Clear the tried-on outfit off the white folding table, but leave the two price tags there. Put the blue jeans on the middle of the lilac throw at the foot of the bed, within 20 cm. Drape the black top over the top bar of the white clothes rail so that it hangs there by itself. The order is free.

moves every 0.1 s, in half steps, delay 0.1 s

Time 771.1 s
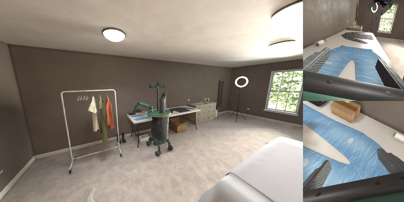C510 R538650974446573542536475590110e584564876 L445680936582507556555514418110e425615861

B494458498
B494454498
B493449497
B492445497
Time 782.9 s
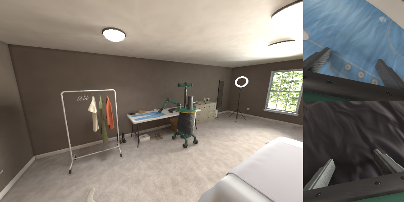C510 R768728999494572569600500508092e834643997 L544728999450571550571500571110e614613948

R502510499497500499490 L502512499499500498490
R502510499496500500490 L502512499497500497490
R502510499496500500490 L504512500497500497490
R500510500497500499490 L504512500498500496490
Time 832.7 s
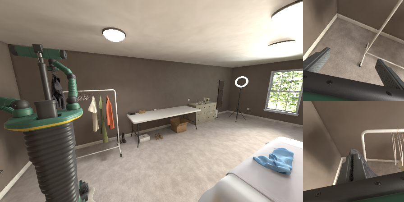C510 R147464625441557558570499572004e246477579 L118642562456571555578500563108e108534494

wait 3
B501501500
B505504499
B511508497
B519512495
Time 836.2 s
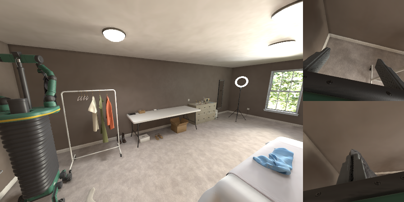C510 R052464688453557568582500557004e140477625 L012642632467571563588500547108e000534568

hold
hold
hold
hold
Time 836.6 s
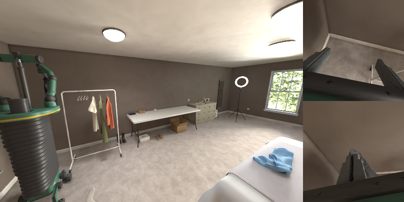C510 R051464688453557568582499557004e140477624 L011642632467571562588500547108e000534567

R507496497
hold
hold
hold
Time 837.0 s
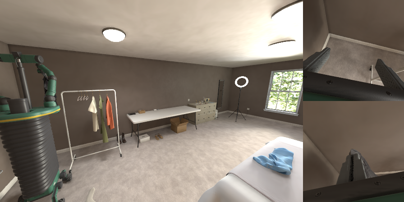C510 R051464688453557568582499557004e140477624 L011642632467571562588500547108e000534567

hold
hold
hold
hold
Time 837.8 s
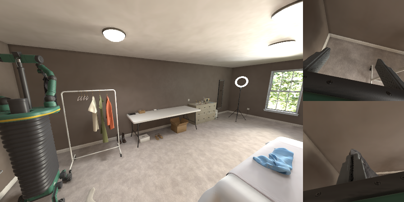C510 R051464688453557568582499557004e140477624 L011642632467571562588500547108e000534567

hold
R496494520507500506500
R485492544513500510500
R473492571520498515500
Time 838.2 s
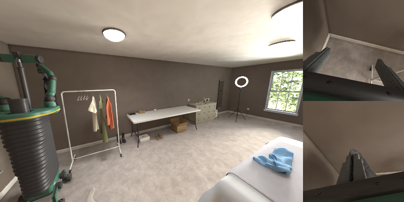C510 R050464691452554569582499557004e140477626 L011642632467571563588500547108e000534567

R461490590527496521500
R458488602530496524500
R461486603530498524500
R472486598530500524500
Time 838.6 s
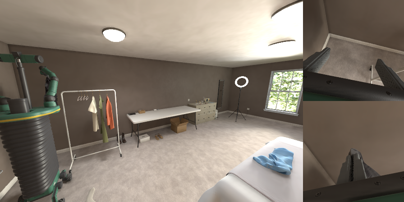C510 R041463710445534576581500559004e140482634 L011642632467571562588500547108e000534567

R484484592529500522500
R503486586525502517500
R522488582522504514500
R542490580516508512500
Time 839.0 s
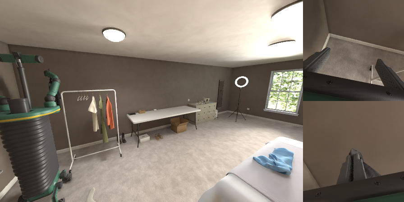C510 R038461730443513581582500558004e140487641 L011642632467571562588500547108e000534567

R559492574513510510500
R579492568510512509500
R591492562509514505500
R601494560506516504500
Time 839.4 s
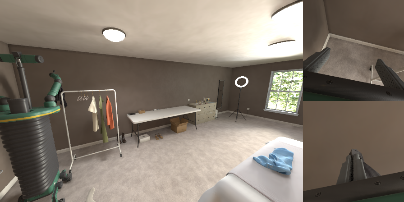C510 R050461746448503586586500552004e145489644 L011642632467571562588500547108e000534567

R603496559503516503500
R602496557503516503500
R601494554503516501500
R596492538500514500500
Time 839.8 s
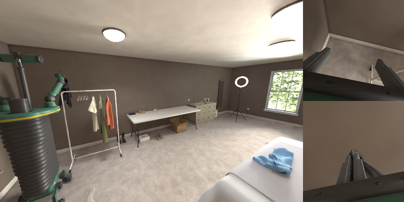C510 R071461759458500591591500542004e152489645 L012642632467571562588500547108e000534567

R590490521497514499500
R584484493493512499500
R576480470489510496500
R569476443484508494500
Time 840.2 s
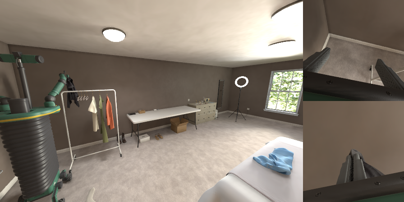C510 R090459763466504594594501534004e159487641 L012642632467571562588500547108e000534567

R562476424480506494500
R556474409477504493500
R553476402474502492500
R548484402474502492500
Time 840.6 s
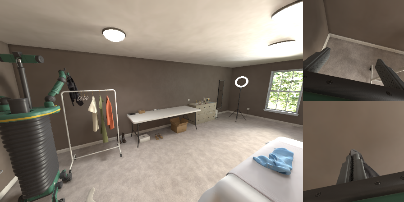C510 R103455747471519594595501530004e167480629 L012642632467571562588500547108e000534567

R548496406474502492500
R545510414474502492500
R544524421477500493500
R540542427479500492500
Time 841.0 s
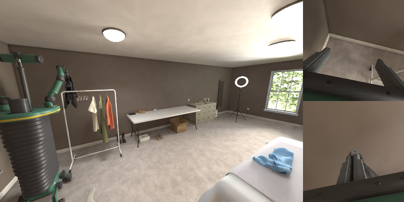C510 R112455728473537589596500529004e172478620 L012642632467571562588500547108e000534567

R540556432480500494500
R537572440480498494500
R533586446480496496500
R530598449480496496500
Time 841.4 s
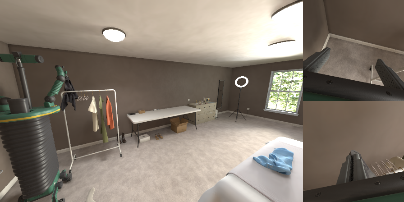C510 R119469715474550583595499530004e184480614 L012642632467571562588500547108e000534567

R528602450482498495500
R525604454482498495500
R522604457482496495500
R519604463484496494500e539528489
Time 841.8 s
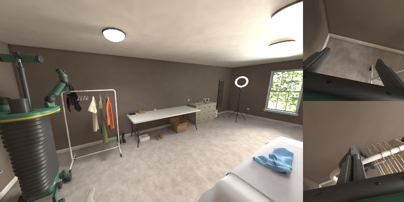C510 R124491706475560576595500532004e197487610 L012642632467571562588500547108e000534567

R516602471485496496500e532524488
R512596477488496497500e528522494
R506590484489496496500e522520501
R503588492492498497500e515516504
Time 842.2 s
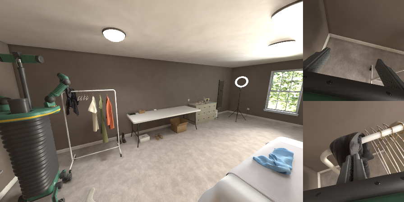C510 R127513701474568569594500535004e203492608 L012642632467571562588500547108e000534567

R501586497493498499500e511514506
R498586501492496497500e508510507
R495586504
R493586508495496498500
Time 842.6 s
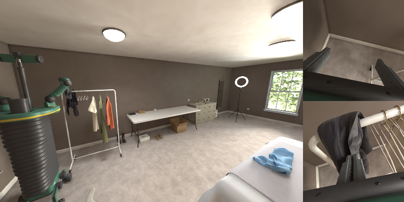C510 R127532702474572565593500537004e205495609 L012642632467571562588500547108e000534567

R493588510
R494588511497498497500
R492588512497498497500
R492586512497498499500
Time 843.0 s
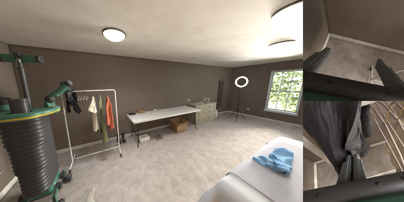C510 R125551705474574562592500538004e204495614 L012642632467571562588500547108e000534567

R491582510497498499500
R493576510
R496568511
R496564511
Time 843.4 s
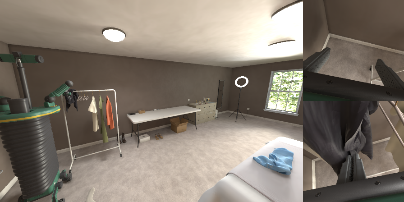C510 R123569707474575561592500539004e202496621 L012642632467571562588500547108e000534567

R494564511
R493564510
R493564510
R494564511
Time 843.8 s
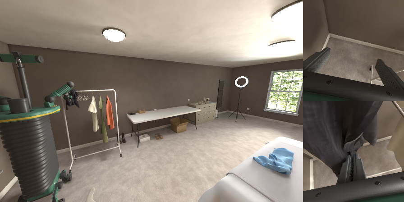C510 R122583710474575561592500539004e200502631 L012642632467571562588500547108e000534567

R494562511501500502500
R495556509
R496548506
R499528503
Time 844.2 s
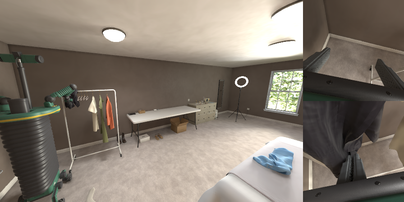C510 R120596713473574561592501540004e202512639 L012642632467571562588500547108e000534567

hold
R500496496
hold
hold
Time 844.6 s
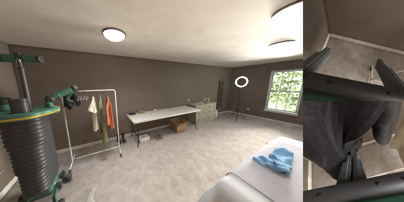C510 R120599713473574561592500539004e202513640 L012642632467571562588500547108e000534567

hold
R497496499
hold
hold
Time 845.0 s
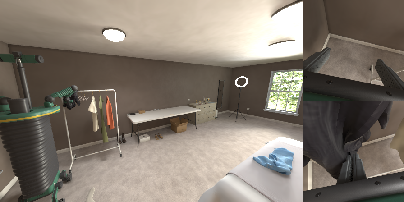C510 R120599713473574561592500540004e201513640 L012642632467571562588500547108e000534567

R499498498
hold
hold
hold
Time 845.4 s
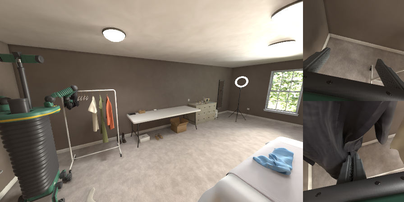C510 R120599713473574561592500539004e201513640 L012642632467571562588500547108e000534567

hold
hold
hold
hold
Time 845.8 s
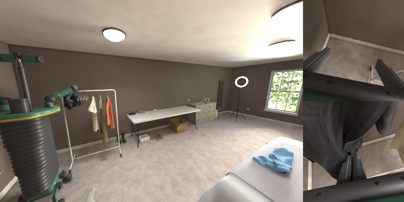C510 R120599713473574561592500539004e201513640 L012642632467571562588500547108e000534567

hold
hold
hold
hold
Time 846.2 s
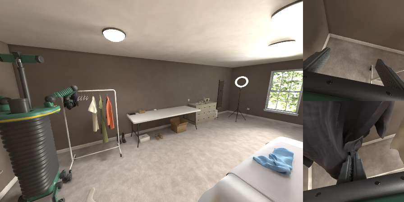C510 R120599713473574561592500539004e201513640 L012642632467571562588500547108e000534567

hold
hold
hold
hold
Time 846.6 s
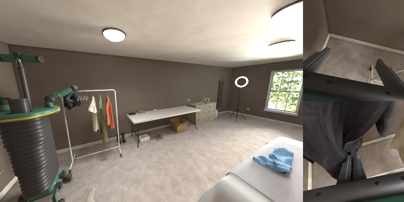C510 R120599713473574561592500539004e201513640 L012642632467571562588500547108e000534567

hold
hold
hold
hold
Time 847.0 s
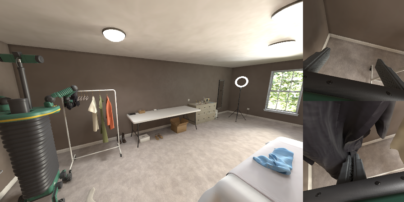C510 R120599713473574561592500539004e201513640 L012642632467571562588500547108e000534567

hold
hold
hold
hold
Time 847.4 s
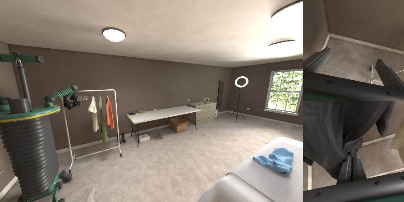C510 R120599713473574561592500539004e201513640 L012642632467571562588500547108e000534567

hold
hold
hold
hold
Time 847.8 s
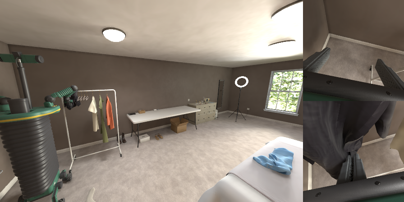C510 R120599713473574561592500539004e201513640 L012642632467571562588500547108e000534567

hold
hold
hold
hold
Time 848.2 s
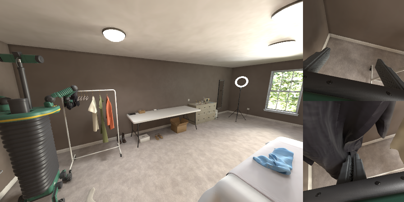C510 R120599713473574561592500540004e201513640 L012642632467571562588500547108e000534567

hold
hold
hold
hold
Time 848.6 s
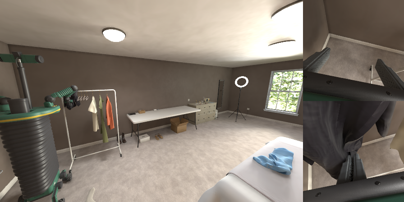C510 R120599713473574561592500539004e201513640 L012642632467571562588500547108e000534567

hold
hold
hold
hold
